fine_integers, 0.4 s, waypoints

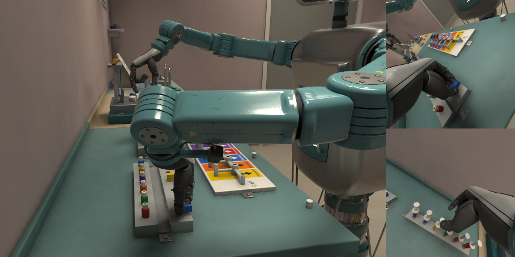R 632 -195 194, -2 24 -97, 100 10 0, 21, tips 15 22 124, 15 72 125, 6 44 74. L 542 308 42, 0 0 -100, 24 97 0, 7, tips 15 -36 124, 23 -58 126, 6 -58 125. Base. Camera 573 833 335, -10 -96 -26, -99 10 0
63221,-19510,19385,-19843,-21853,-2425,2104,1536,2191,12447,1528,7223,12537,597,4366,7449,54170,30833,4167,3815,31152,21,711,1517,-3595,12406,2340,-5825,12563,605,-5787,12536,0,0,0

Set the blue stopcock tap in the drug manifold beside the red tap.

63221,-19490,19392,-19843,-21852,-2426,2143,1550,2154,12453,1503,7247,12538,587,4367,7460,54092,30512,6518,3815,31152,20,0,1713,-5276,11761,2240,-4925,12263,558,-5020,12180,-1,-21,-1
